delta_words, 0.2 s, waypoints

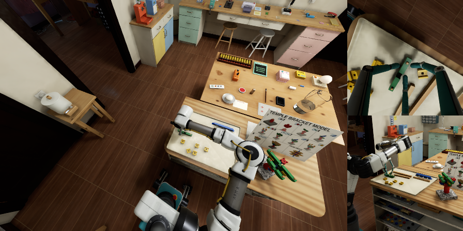R 67 898 348, 0 100 0, 39 0 92, 36, tips 0 -25 199, 21 12 199, -21 12 200. Base. Camera 932, 0 88 48, 100 0 0

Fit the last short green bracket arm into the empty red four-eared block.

R down 9 away 1 tipaway 0 close 1t500500500i499500500m500500500 B500500500
